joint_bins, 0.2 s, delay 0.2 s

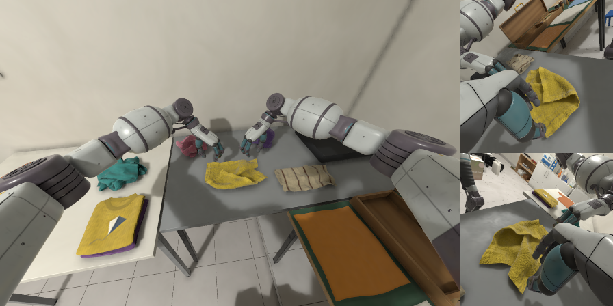R joints 97 44 -75 74 113 -80 -82, 773 -234 892, 0 1 -100, -27 96 1, 41, tips 21 27 153, 30 88 154, 6 88 155. L joints 97 23 -74 70 106 -79 -73, 775 -12 893, 0 -1 -100, 41 91 0, 40, tips 21 -28 153, 30 -88 155, 6 -88 154. Torso joints 451. Base. Head -10 42. Camera 213 -15 1414, 73 -13 -67, -17 -98 0

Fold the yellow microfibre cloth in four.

126 124 128 121 127 123 115 87 128 128 128 128 128 128 128 128 128 126 122 128 118 128 122 113 86 128 128 128 128 128 128 128 128 128 128 128 128 128 128 128
